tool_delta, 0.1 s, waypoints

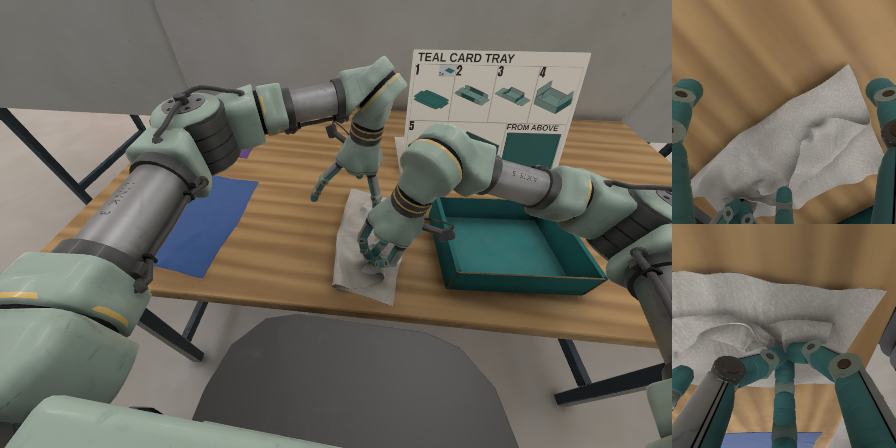R 74 441 304, -25 97 3, -64 -14 -76, 0, tips 0 -5 147, 10 6 147, -5 4 148. L 32 417 451, -14 99 2, 32 3 95, 142, tips 0 82 146, 71 -41 147, -72 -41 146. Base. Head 9 49. Camera 1277, 0 75 66, 100 0 0

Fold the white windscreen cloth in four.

R500500500501501500524t500521487i474485481m527483478 L531485501499497479500t500500500i500500500m500500500 B500500500 E501500
